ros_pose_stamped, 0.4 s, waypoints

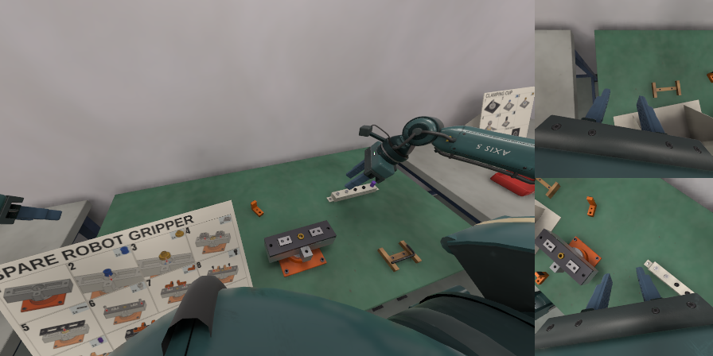R 414 -387 1044, 30 35 -89, 78 -63 2, 43. L 467 375 1104, 47 -15 -87, -30 -95 1, 48. Base. Head -17 43. Camera 108 -24 1422, 70 -22 -68, -29 -96 0
right_pose: {position: {x: 0.4136, y: -0.3866, z: 1.0440}, orientation: {x: -0.875, y: -0.422, z: -0.217, w: 0.096}}
right_gripper: {position: 0.0433}
left_pose: {position: {x: 0.4668, y: 0.3755, z: 1.1040}, orientation: {x: 0.956, y: -0.144, z: 0.251, w: 0.042}}
left_gripper: {position: 0.0476}
base: {forward: 0.0000, left: 0.0000, turn_left: 0.000}
head: {pan: -0.299, tilt: 0.749}

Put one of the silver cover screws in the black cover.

right_pose: {position: {x: 0.4724, y: -0.4335, z: 0.9638}, orientation: {x: -0.814, y: -0.574, z: -0.080, w: 0.046}}
right_gripper: {position: 0.0295}
left_pose: {position: {x: 0.4670, y: 0.3754, z: 1.1039}, orientation: {x: 0.956, y: -0.144, z: 0.251, w: 0.042}}
